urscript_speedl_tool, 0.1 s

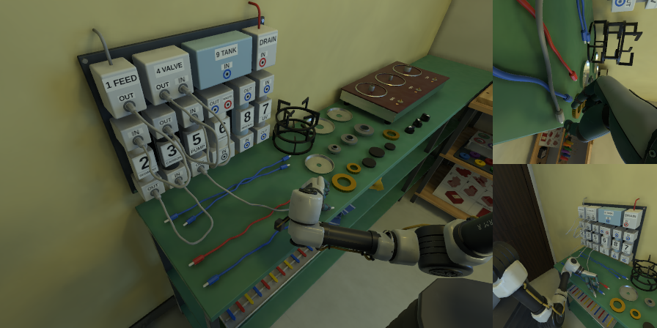R 250 646 544, 71 69 17, -23 0 97, 12, tips 15 28 124, 15 66 125, 7 43 74, -10 41 66, -21 40 59. Base. Camera 1481, 1 67 74, 100 -1 0

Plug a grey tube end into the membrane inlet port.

speedl(in_tool([0.050, -0.012, 0.025, -0.01, -0.21, 0.01]), a=5)
rq_move(222)
set_thumb([0.000, 0.000, 0.000])
set_index([0.000, 0.000, 0.000])
set_middle([0.000, 0.000, 0.000])
set_ring([0.000, 0.000, 0.000])
set_little([0.000, 0.000, 0.000])
set_base([0.000, 0.000, 0.00])
